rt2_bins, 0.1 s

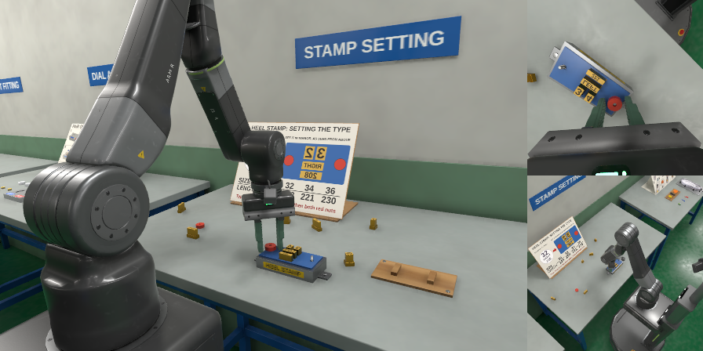R 430 -45 44, 0 0 -100, -67 74 0, 34. Base. Camera -179 -455 392, 80 55 -24, 55 -83 -5

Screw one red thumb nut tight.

0 128 128 128 128 128 173 176 128 128 128
